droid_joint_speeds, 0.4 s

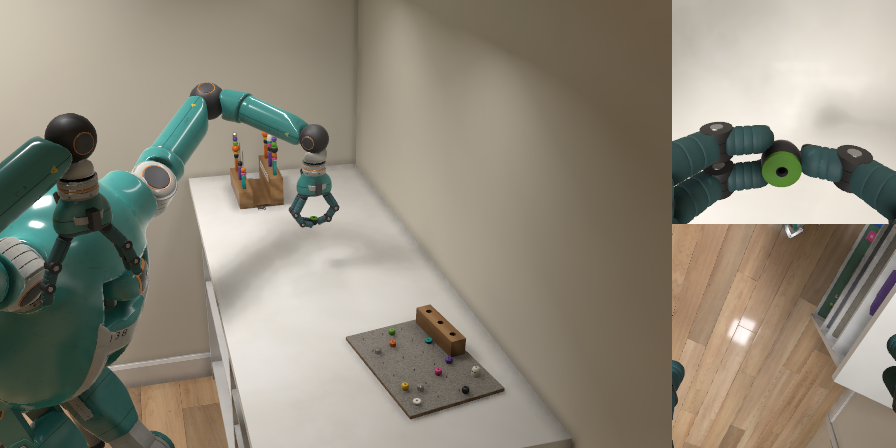R joints 170 100 -91 121 140 -115 4, 277 -282 1167, -1 0 -100, 47 88 0, 126, tips 0 -75 146, 12 74 147, -12 74 147. L joints 78 120 -64 108 -70 77 46, 378 519 912, -1 1 -100, 81 59 0, 13, tips 0 16 129, 12 -14 130, -12 -14 130. Torso joints 394. Base. Camera 957 -1192 1772, -26 86 -43, 96 29 0

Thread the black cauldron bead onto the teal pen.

[0.01, -0.02, 0.01, 0.01, 0.02, 0.01, 0.03, 0.00, 0.000, 0.000, 0.000, 0.000, 0.000, 0.000, 0.000, 0.000, 0.000, 0.00, 0.01, -0.02, -0.01, 0.01, -0.02, -0.03, 1.00, 0.000, 0.000, 0.000, 0.000, 0.000, 0.000, 0.000, 0.000, 0.000, 0.000, -0.010, 0.013, 0.001]
